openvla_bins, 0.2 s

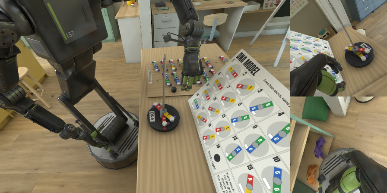R -266 249 856, 58 -19 79, 18 98 10, 96, tips 15 -12 123, 21 106 124, 4 106 125, -13 107 122, -28 104 102. L 172 -52 586, 1 71 71, 4 -71 71, 29, tips 15 -25 124, 24 -69 125, 7 -69 125, -10 -40 66, -22 -39 60. Base. Camera 1307, -8 -70 -71

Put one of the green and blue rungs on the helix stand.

128 128 128 128 128 128 255 128 128 128 128 128 128 128 128 128 128 128 128 128 128 128 137 110 147 126 107 107 76 128 128 128 128 128 128 128 128 128 128 128 128 128 128 128 128 128 128
